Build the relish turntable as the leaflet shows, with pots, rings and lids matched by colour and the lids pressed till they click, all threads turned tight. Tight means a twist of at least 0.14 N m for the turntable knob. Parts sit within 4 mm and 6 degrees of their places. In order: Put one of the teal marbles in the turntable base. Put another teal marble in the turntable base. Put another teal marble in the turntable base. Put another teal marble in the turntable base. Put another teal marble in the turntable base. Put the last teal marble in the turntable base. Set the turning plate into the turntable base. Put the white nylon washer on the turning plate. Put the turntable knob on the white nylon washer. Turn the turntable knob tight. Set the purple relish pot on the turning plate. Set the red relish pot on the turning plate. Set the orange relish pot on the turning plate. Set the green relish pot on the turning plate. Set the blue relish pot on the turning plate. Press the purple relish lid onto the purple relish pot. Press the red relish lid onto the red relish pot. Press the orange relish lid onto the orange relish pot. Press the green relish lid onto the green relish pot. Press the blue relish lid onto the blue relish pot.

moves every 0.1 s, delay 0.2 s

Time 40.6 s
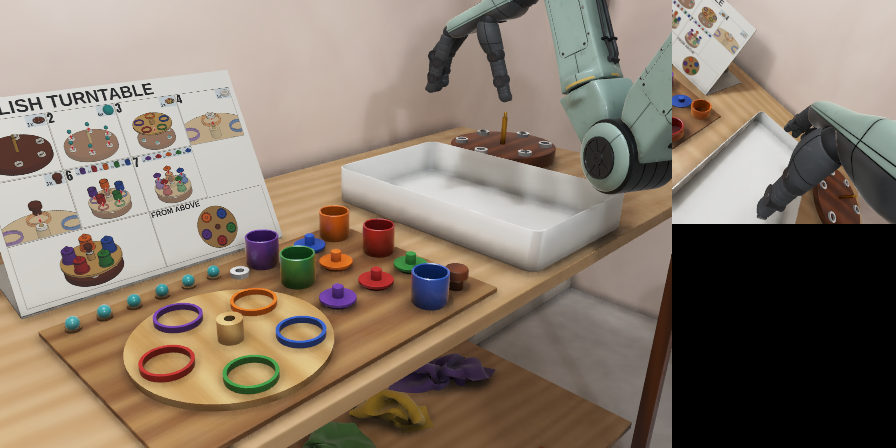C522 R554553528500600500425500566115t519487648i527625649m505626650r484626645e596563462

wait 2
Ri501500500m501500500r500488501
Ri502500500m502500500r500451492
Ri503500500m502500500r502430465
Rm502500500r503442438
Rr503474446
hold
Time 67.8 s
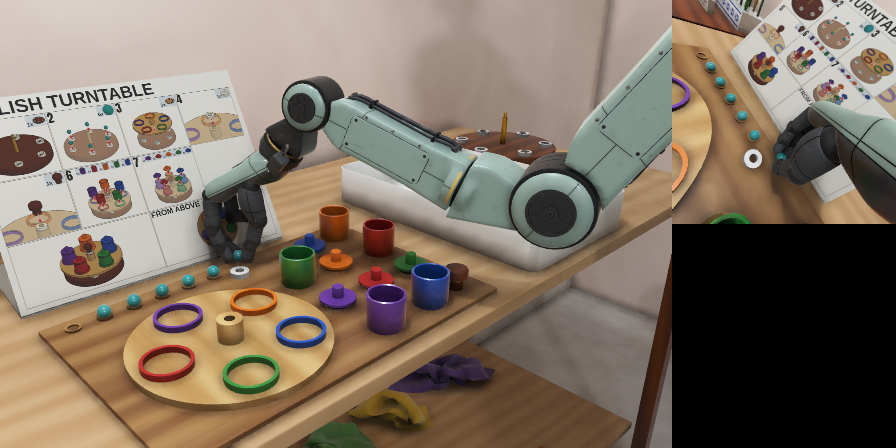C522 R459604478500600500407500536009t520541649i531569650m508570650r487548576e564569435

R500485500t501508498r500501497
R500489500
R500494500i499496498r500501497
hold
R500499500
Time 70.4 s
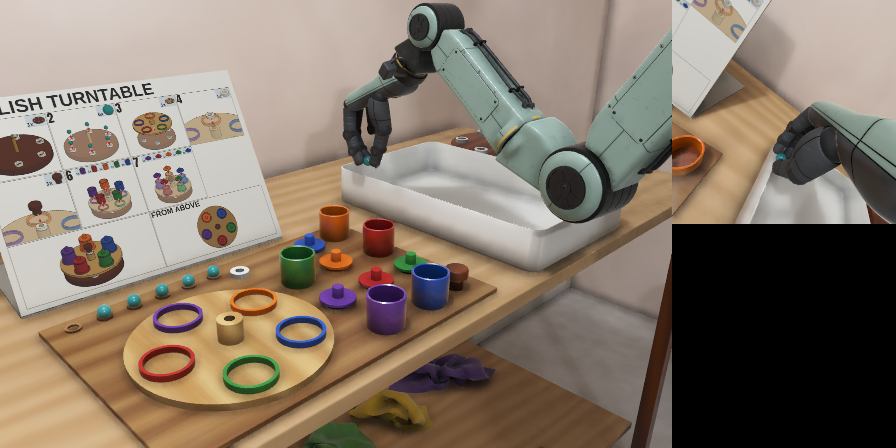C522 R516584537500600499434500575009t519541649i531568650m508570650r487550570e582569457

R536499537500509499500
R536500537501509500500
R536500537501509500500
R536499536501509500500
R535499536501510500500
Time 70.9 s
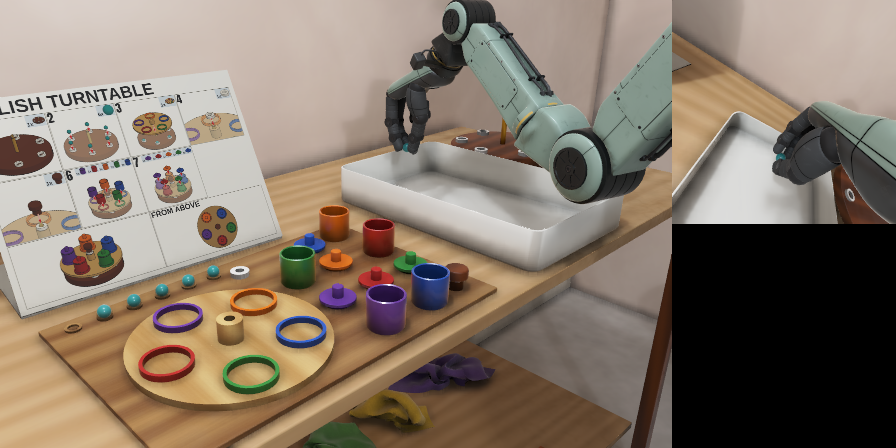C522 R536584558500600499448500586009t519541649i531568650m508570650r487550570e588566466

R535500537501510499500
R536500537501509499500
R536501537501509500500
R536504536501509500500
R535506536501509500500
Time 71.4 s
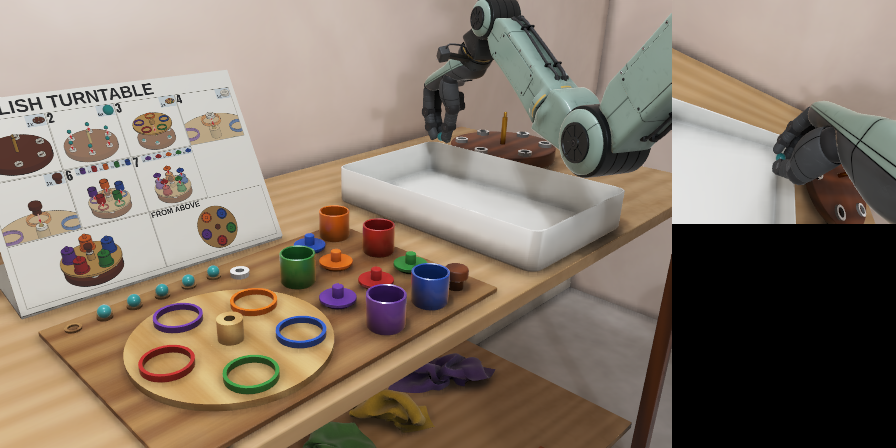C522 R555584578500600500464501593009t519541649i531568650m508570650r487550570e594559477

R534508536501509500500
R532509534501508500500
R528509530501507500500
R520507520501505499500
R511504511501503499500
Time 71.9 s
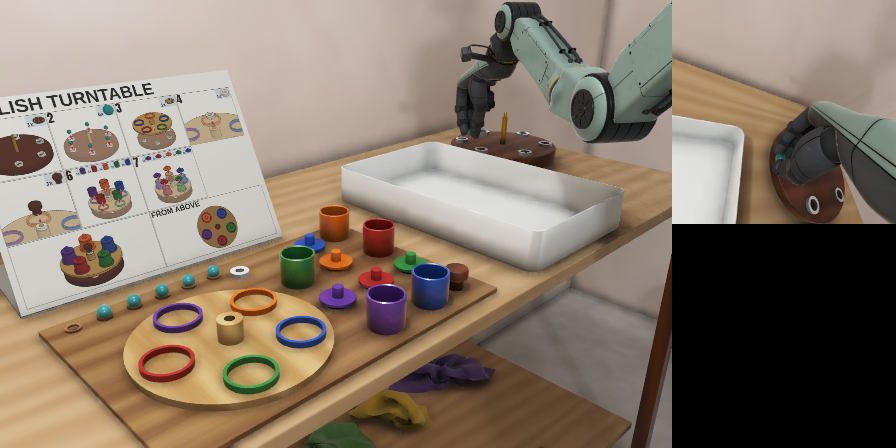C522 R574588598500600499480501598009t519541649i531568650m508570650r487550570e600549488

R504502505
R501501502501501500500
hold
R500500500
hold
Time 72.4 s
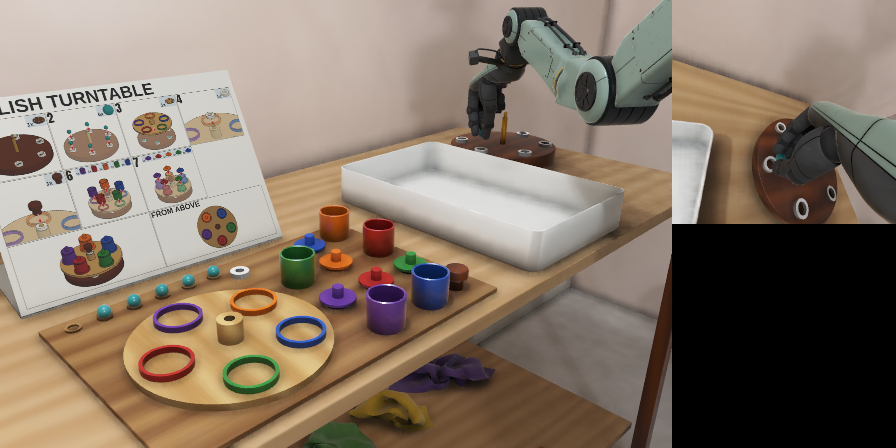C522 R579590603500600500484500599009t519541649i531568650m508570650r487550570e601547490

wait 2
R499504499
R499508499
R500512499m500495498r500501499
R500514500
R500512500
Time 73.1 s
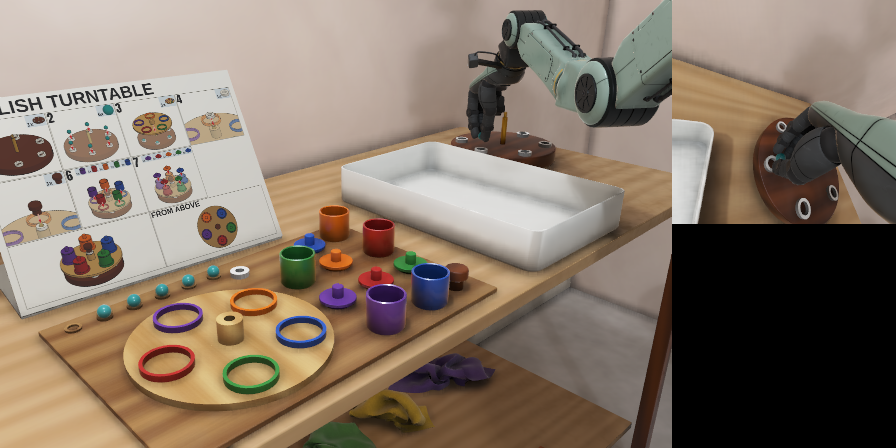C522 R579592603500600500484500599009t519541649i531568650m508570650r487550570e601548490

R500507500
hold
R500501500
hold
hold
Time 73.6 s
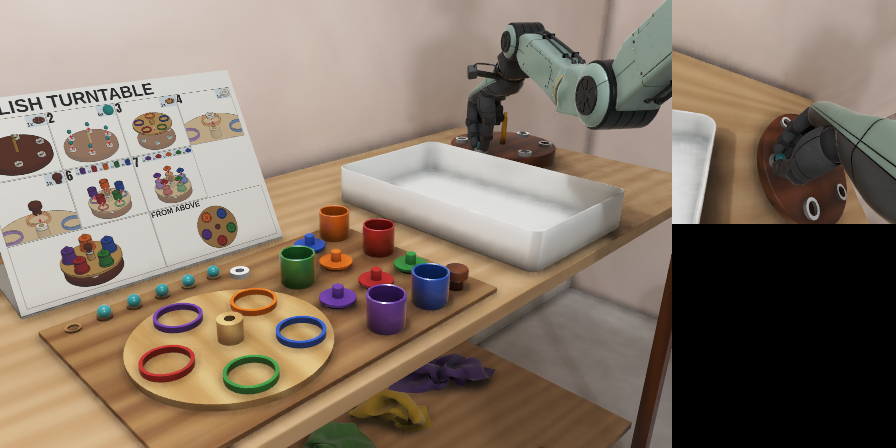C522 R579597603500600500484500599009t519541649i531568650m509569650r486551569e601548489

Rt500504499i500498499m500498499
Rt499500500i500500501m500500501
Rt500499500i500501500m500501500
hold
Rt500500499i500502500m500502500
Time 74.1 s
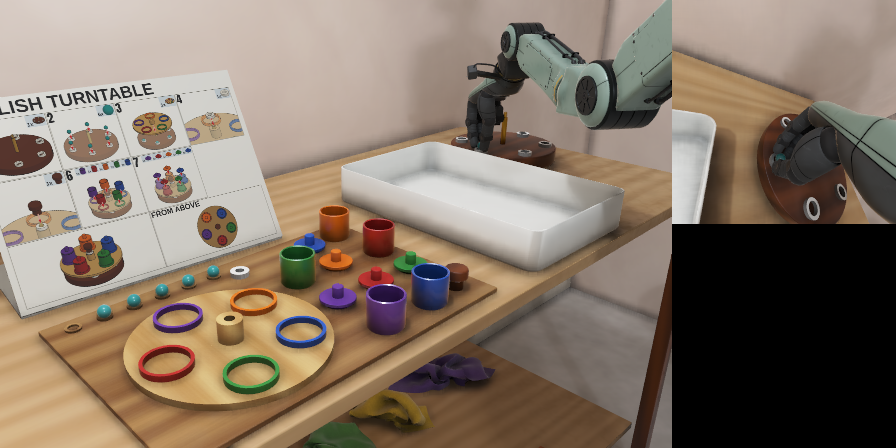C522 R579597603500600500484500599010t519539649i531568651m508569650r486551569e601548489

Rt500499500i500502500
Rt500496500i500505500m500507501r500500501
Ri500505500m500508501r500498505
R500500500t500499500i500504500m500508501r500499506
Rm500503501r500499507
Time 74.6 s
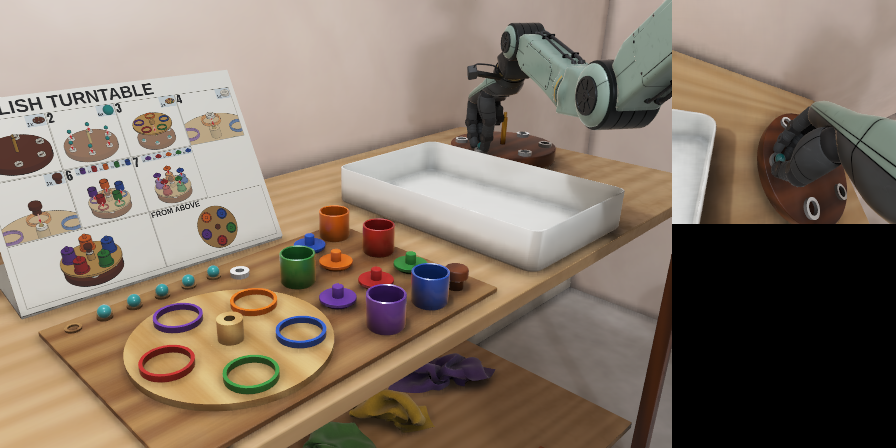C522 R579597603500600500484500599017t519536649i531572650m508573649r486551569e601548489

Rt500502500m500499500r500499506
Rm500497500
hold
Rr500500501
hold
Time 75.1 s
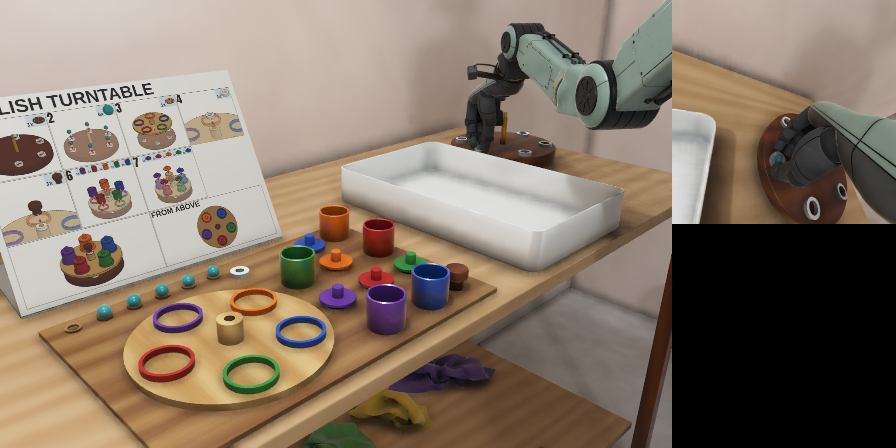C522 R579597603500600500484500599020t519537649i531575650m508576650r487548579e601548489

R500496500
R500488500
R493481492500498500500t500498500i500502500m500502500
R480478479500495500500i500503500
R468479466500493500500i500502500
R459483458500491500500
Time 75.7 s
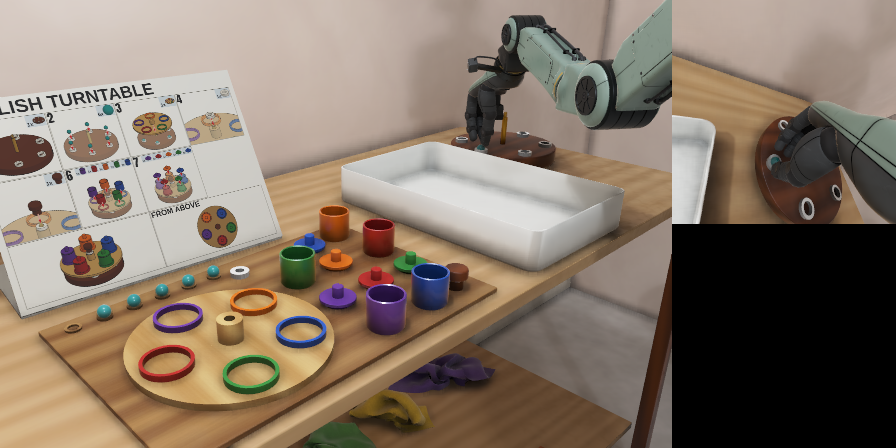C522 R577591601500600500482500598021t519536649i531576650m508576650r487548579e600551487

R455489454499489500500
R454494452498489499500
R454497452499489500500
R454499452499489500500
R454500452498489500500
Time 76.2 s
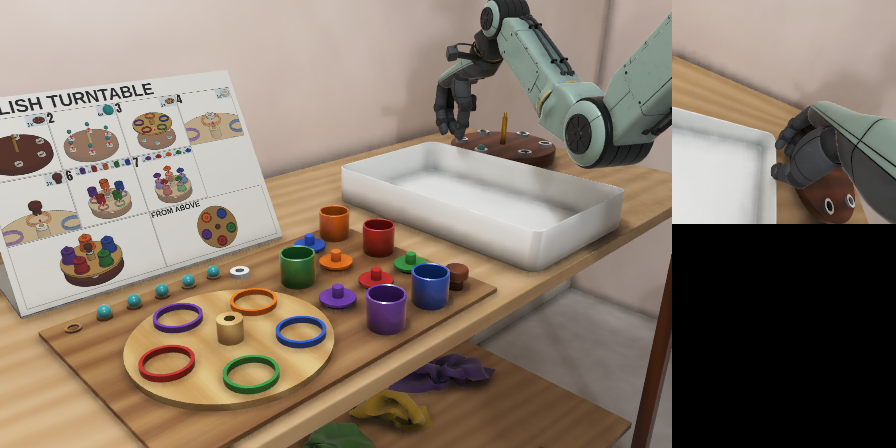C522 R554583577500600501465499594023t519535649i531577650m508577650r487548579e592562473

R453500452498488500500
R453501452499488500500
R454501452499489500500
R454501452499489500500
R454501452499489501500
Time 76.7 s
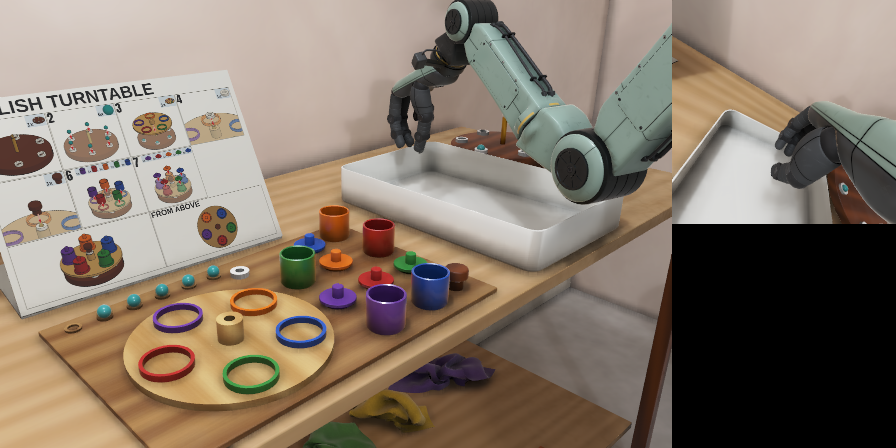C522 R529583550501600501446499584023t519535649i531577650m508577650r487548579e585569460

R454502452499489501500
R454502452499489500500
R454503452499489500500
R455504453499489500500
R455504454499489501500
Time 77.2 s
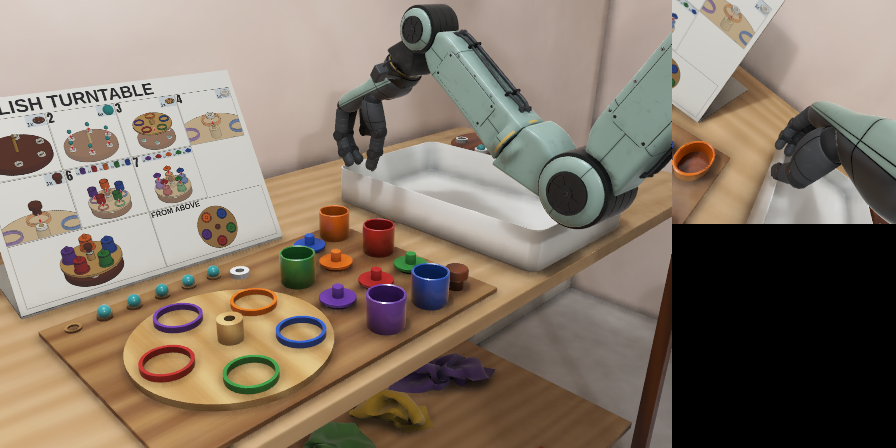C522 R504584523501600501430500571023t519535649i531577650m508577650r487548579e577571449

R455504453499489501500
R455505453500489500500
R455506453500489500500
R455507453499489501500
R455507453499489501500
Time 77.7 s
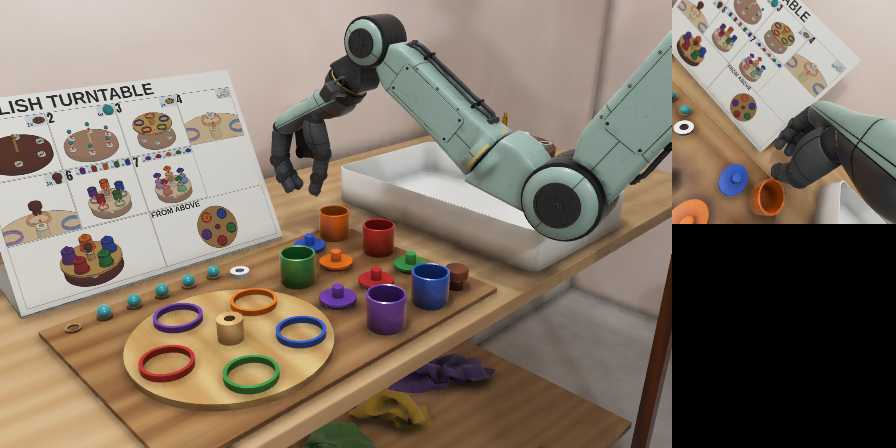C522 R481586499501600501418500557023t519535649i531577650m508577650r487548579e570570442

R455506453500490501500
R455506453500490501500
R455506454500489501500
R455507454499489501500
R455506453499489501500
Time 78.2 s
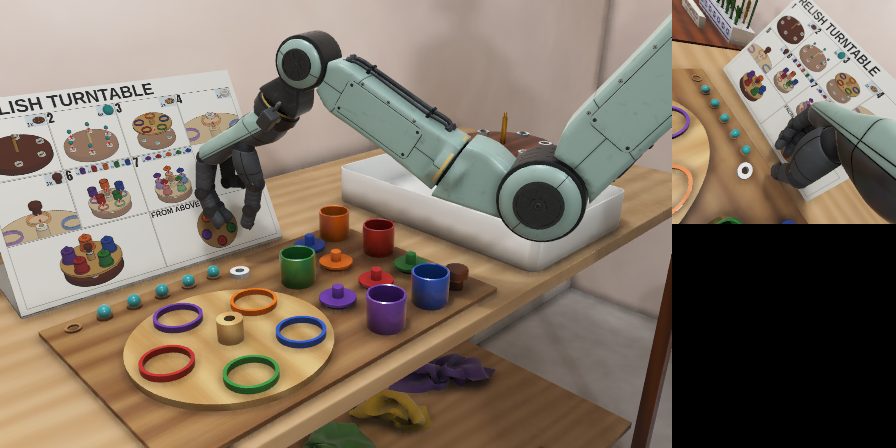C522 R454591470501600501407501537023t519535649i531577650m508577650r487548579e556565433

R455506453500489501500
R457506455500490502500
R460505458500491502500
R468504467500493501500
R479502479499495501500
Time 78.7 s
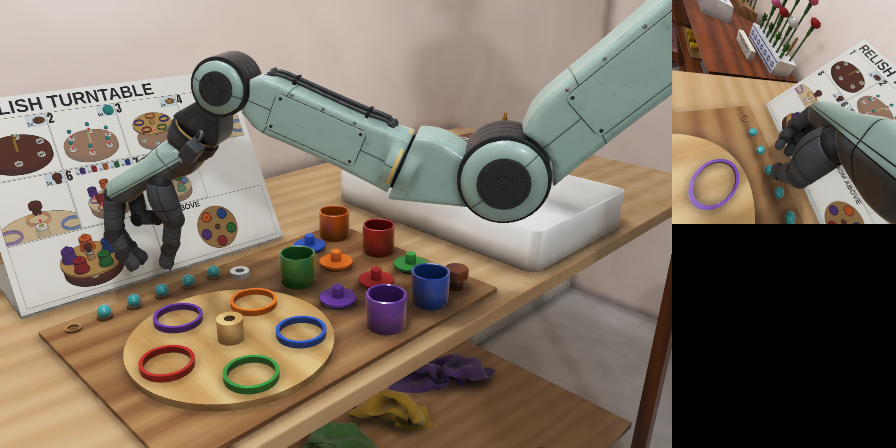C522 R430594444501600501401501517023t519535649i531577650m508577650r487548579e541554426

R489501490
R496500498
R499500500500499501500
hold
hold
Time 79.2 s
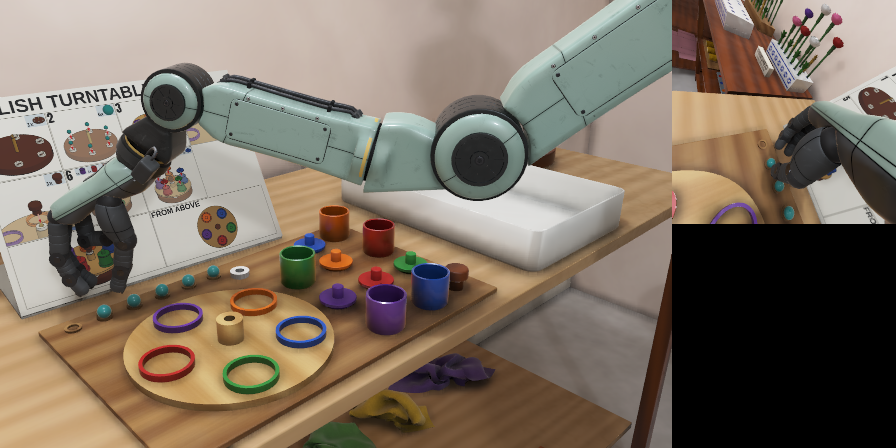C522 R422595436500600500401500511023t519535649i531577650m508577650r487548579e536549424

hold
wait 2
R500503501
R500508501
R500514501
R500517500
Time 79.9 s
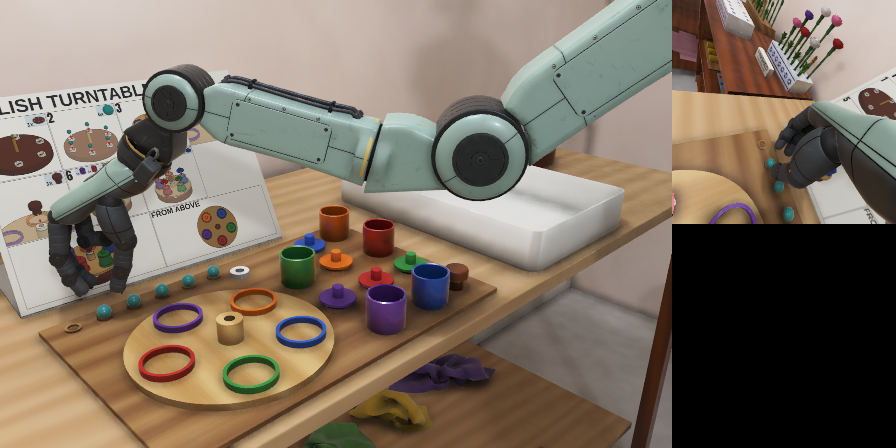C522 R421596436500600500400500510023t519535649i531577650m508577650r487548579e536550424

R500515500
R500511500
R500508500
R501506500
hold
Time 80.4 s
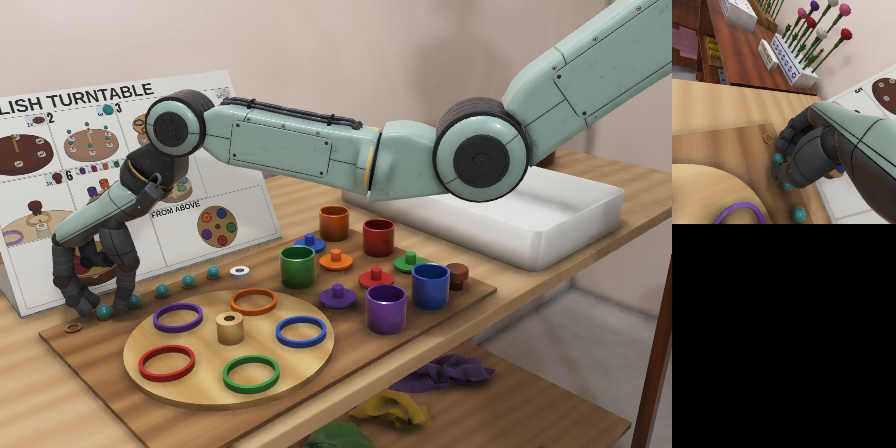C522 R421604436500600500400500510023t519535649i531577650m508577650r487548579e537550424

hold
Rt500499500
Rt500499499
Rt500504500i500498500m500497500
R500501500t500506500i500494500m500494500
Rt500505500
Rt500507500i500494500m500494500
Rt500506500i500494500m500494500
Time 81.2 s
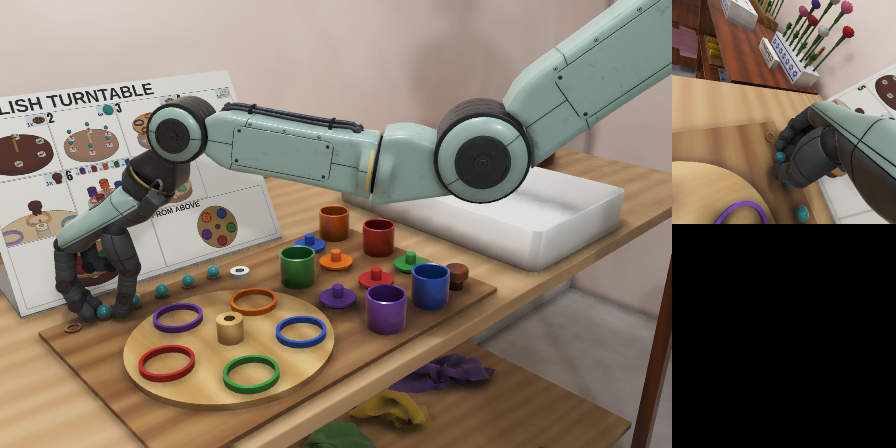C522 R422605436500600500400500510016t519538649i531574650m508573650r487548579e537550424

Rt500506499i500496499m500499499
R500502500t501505498i499498499m500497498
Rt501508497i499497498m499496497r500500497
R500501500r500500496
R500498500
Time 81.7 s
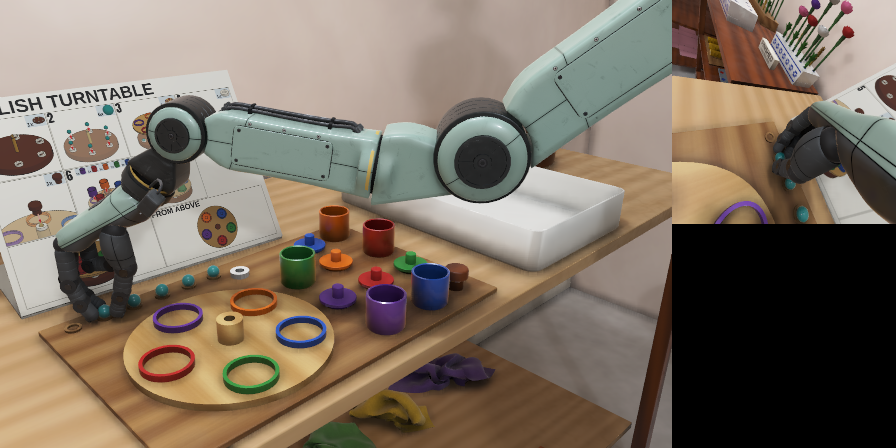C522 R421605436500600500400500510010t519541649i531570650m509571650r487548579e537550424

R500494500r500500497
R500488500t501506498i499496499m500496499r500500497
R500485500
R500487500r500501497
R500491500
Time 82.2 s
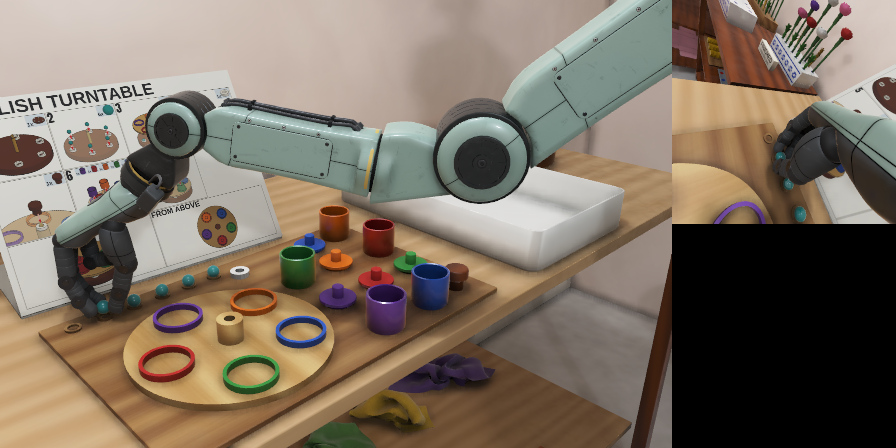C522 R421601436500600500400500510009t519542649i531570650m508569650r487548574e537550424

R500495500
Rr500501498
hold
hold
R505499505500502500500
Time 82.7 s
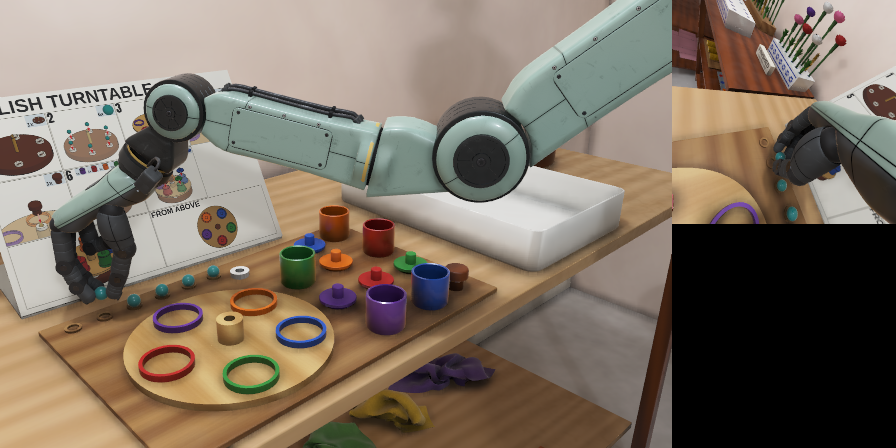C522 R421598436500600500400500510009t519542648i531570650m508569650r487550570e536550424

R513497512500503500500
R525494522500505500500
R535491531500508500500
R542491536500509500500
R546491540500510499500
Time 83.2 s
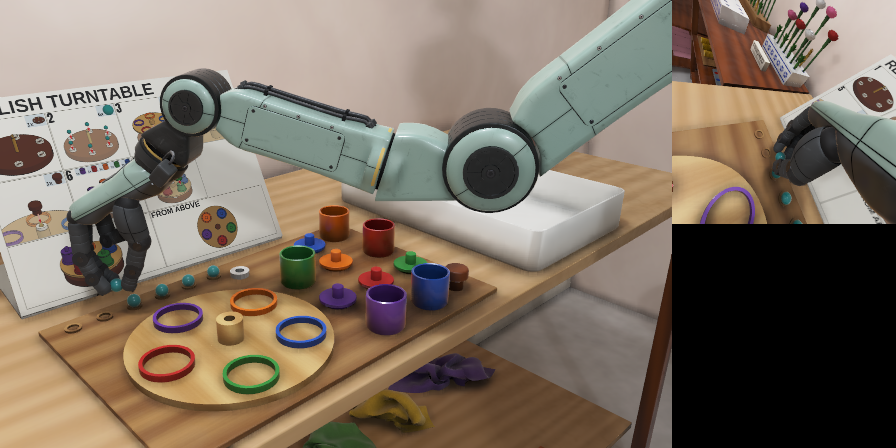C522 R429596443500600500401500516009t519542648i531570650m508569650r487550570e545558427

R547490542500511499500
R547490542500511499500
R547490542500510499500
R548489542500510498500
R548489542500510498500
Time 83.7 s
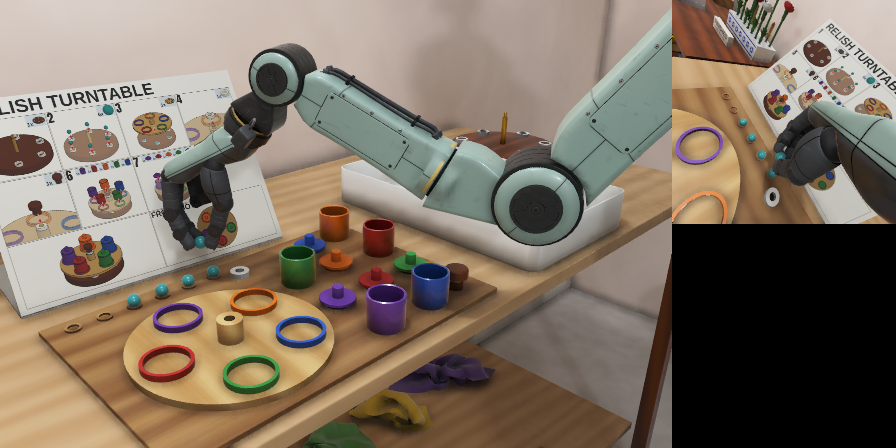C522 R452591463499600500406499534009t519542648i531570650m508569650r487550570e558567431

R547490542500510499500
R547492542500511499500
R547493543500511499500
R548495542500510499500
R548496542500510499500
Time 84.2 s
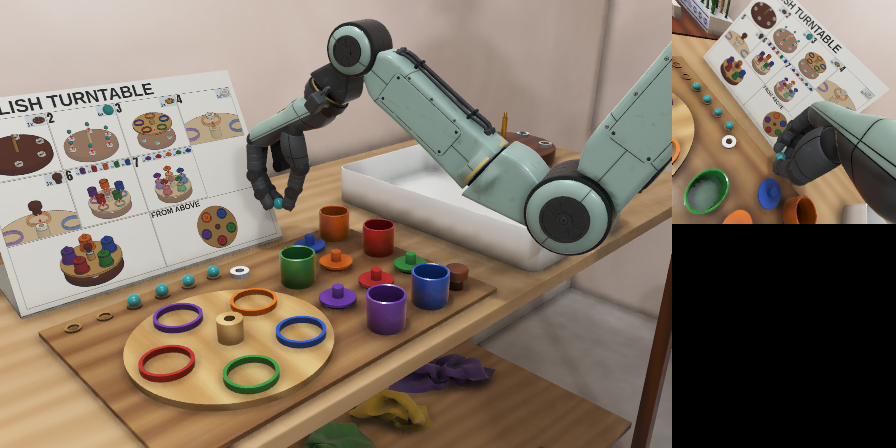C522 R481585489499600500415499553009t519542648i531570650m508569650r487550570e573573438

R548498543500511499500
R548499543500511499500
R548500543500511499500
R548500543500511499500
R548500542501511499500
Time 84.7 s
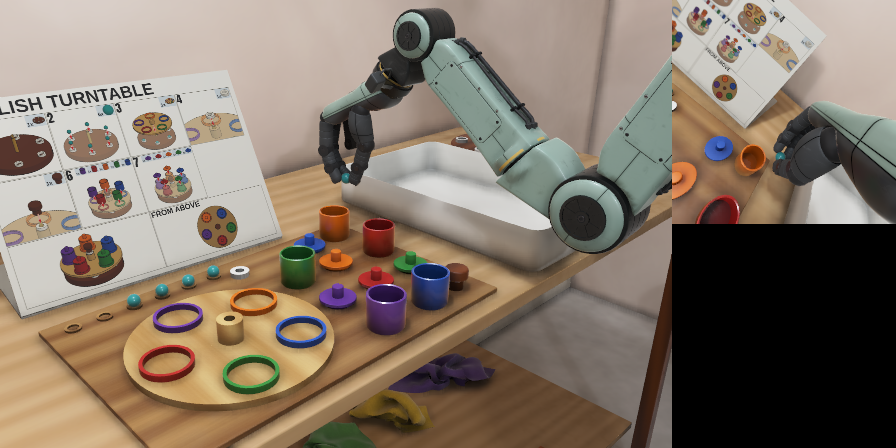C522 R505584510499600500426499568009t519542648i531570650m508569650r487550570e581575443

R548500542501511499500
R548500542500511499500t500506499i499495499r500501499
R547500543500510499500
R547500543501510499500
R548500542501511499500
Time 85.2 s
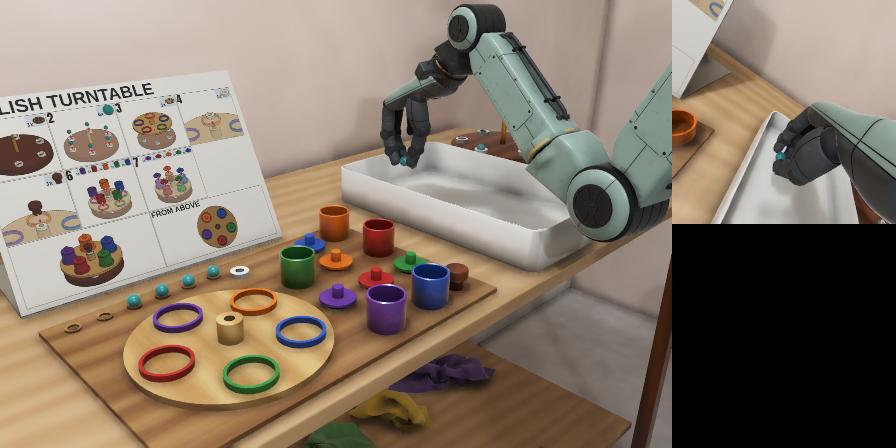C522 R531584533499600499442500581009t519541649i531570650m508569650r487550569e589574451

R548500541501511499500
R547501542501511500500
R547503542501511500500
R548503542501511499500
R548504542501510499500
